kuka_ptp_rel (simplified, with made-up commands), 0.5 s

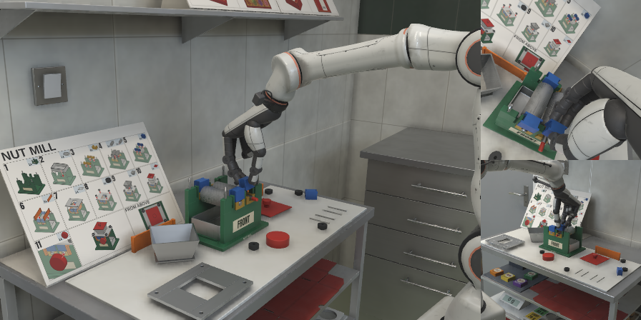R joints -6 4 99 -12 54 -16, 631 91 163, -10 0 -99, 99 13 -10, 16, tips 21 47 176, 34 83 178, 9 85 177, -15 61 79, -31 59 72. Torso joints 408. Base. Camera -190 907 530, 69 -67 -27, -69 -72 2

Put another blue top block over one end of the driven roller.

PTP_REL {A1 0.17, A2 -3.90, A3 6.58, A4 3.45, A5 -9.10, A6 1.85}
GRIP(0.9)
